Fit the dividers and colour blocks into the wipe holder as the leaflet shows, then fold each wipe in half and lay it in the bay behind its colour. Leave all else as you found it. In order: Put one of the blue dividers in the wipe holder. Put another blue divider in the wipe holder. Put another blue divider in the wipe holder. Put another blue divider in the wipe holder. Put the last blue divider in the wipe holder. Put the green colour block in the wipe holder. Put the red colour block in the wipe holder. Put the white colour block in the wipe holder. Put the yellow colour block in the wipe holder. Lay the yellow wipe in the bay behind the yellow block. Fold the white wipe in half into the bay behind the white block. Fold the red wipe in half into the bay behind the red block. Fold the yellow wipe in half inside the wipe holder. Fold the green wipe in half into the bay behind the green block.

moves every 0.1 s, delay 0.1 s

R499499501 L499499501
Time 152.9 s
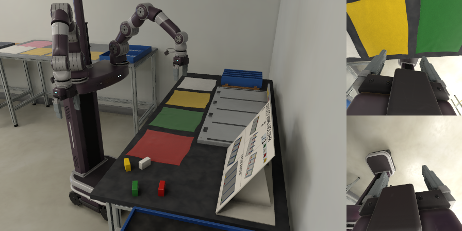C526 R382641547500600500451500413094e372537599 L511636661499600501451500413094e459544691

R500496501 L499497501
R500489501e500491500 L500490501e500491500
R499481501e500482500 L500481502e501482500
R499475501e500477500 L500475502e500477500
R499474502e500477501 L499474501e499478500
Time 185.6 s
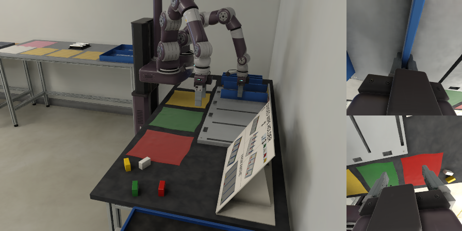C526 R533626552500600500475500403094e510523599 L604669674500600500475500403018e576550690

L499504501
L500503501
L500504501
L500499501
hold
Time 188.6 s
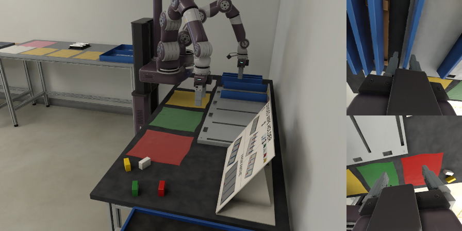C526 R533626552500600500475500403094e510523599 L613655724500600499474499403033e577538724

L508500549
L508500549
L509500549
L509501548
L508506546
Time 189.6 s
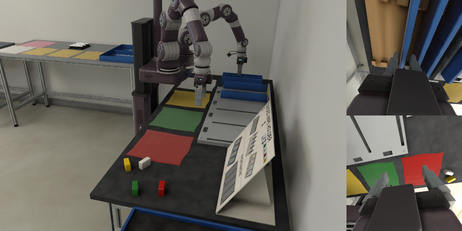C526 R533626552500600500475500403094e510523599 L620664765500600499475499403033e581551750

L499511500
hold
hold
L498499500501500500467
hold
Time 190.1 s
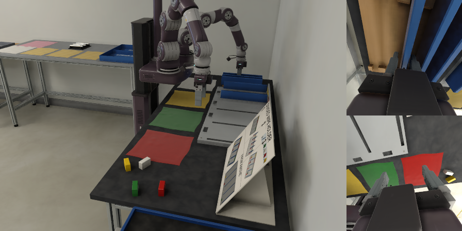C526 R533626552500600500475500403094e510523599 L620670765500600499475499403033e583555751

hold
hold
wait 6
L499499499
hold
hold
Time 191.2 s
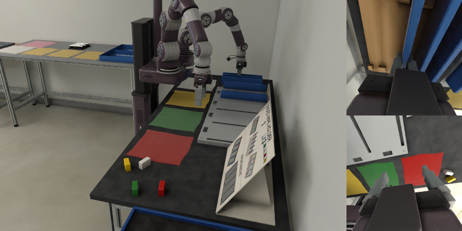C526 R533626552500600500475500403094e510523599 L620670765500600500475500403018e583555750

hold
L499488500
L499475500
L499460499
L498452496
L495459481
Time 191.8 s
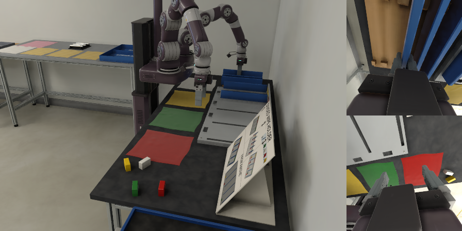C526 R533626552500600499475499403094e510523599 L620661765500600500475500403018e580548749

L492473464
L489487453
L489495449499500500500
L488499448
L487499448
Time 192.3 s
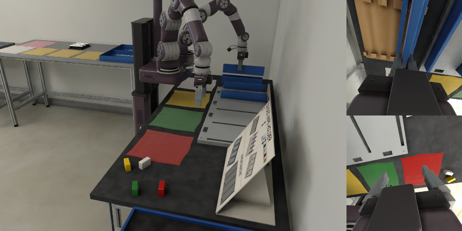C526 R533626552500600499475499403094e510523599 L616649746500600501475501403018e575536737

L487499448
L487499448
L488499448
L488499447
L487499448
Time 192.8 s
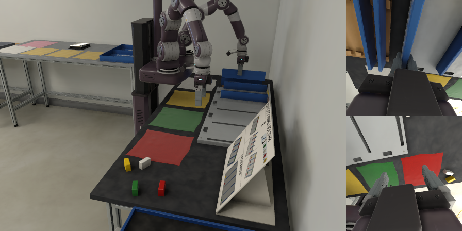C526 R533626552500600499475499403094e510523599 L611649718500600501475501403018e572533721

L487499448498500500500
L488499448
L488499447
L488499447
L488499448
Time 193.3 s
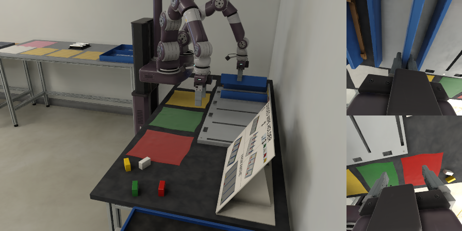C526 R533626552500600499475499403094e510523599 L605649690500600500475500403018e569534704

L487499448
L487499448
L488499448
L488499448
L488499448
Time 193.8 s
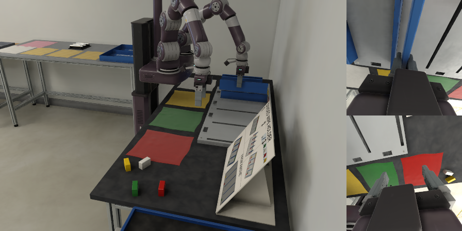C526 R533626552500600500475500403094e510523599 L599650663500600501475501403018e565538689

L488499448
L488501449
L488506452
L492518466
L496528482
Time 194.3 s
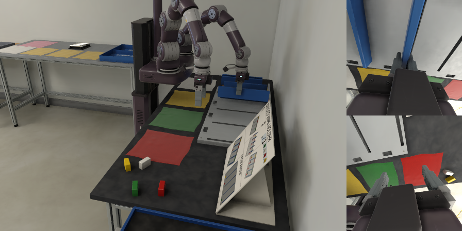C526 R533626552500600500475500403094e510523599 L594651635500600501475501403018e561546674

L498529493
L499522499499500500500
L500511501
hold
hold
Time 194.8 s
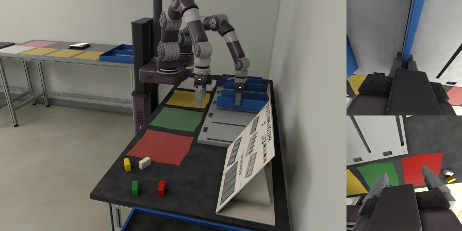C526 R533626552500600500475500403094e510523599 L593664630500600500475500403018e563556668

hold
hold
hold
L500498502
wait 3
L499499501
L499500501
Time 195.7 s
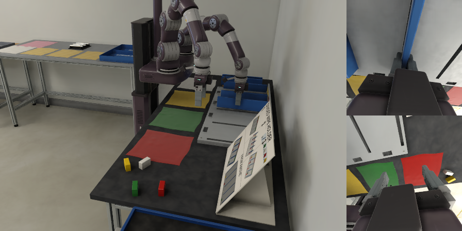C526 R533626552500600500475500403094e510523599 L593664630500600500475500403018e563556669

L500502501500500499500
L500503501
L499504501
L499504502500500499500
L500504502
